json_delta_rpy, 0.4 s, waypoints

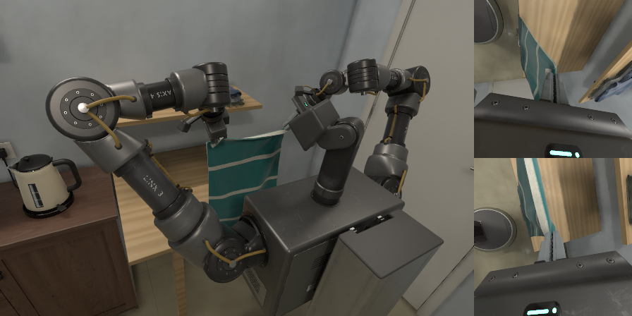R 387 -134 1240, 41 37 -83, 90 0 45, 3. L 386 148 1240, 43 -24 -87, 90 0 44, 3. Base. Camera -255 422 1623, 73 -41 -54, -45 -89 7

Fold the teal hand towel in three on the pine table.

{"right": {"position": {"x": 68.1, "y": -1.2, "z": -16.3}, "rotation": {"roll": 0.1, "pitch": -7.2, "yaw": 0.1}, "grip": 0.00}, "left": {"position": {"x": 68.3, "y": -0.8, "z": -15.8}, "rotation": {"roll": -0.3, "pitch": -7.3, "yaw": -0.1}, "grip": 0.00}, "base": {"forward": -0.1, "left": 0.0, "turn_left": 0.0}}
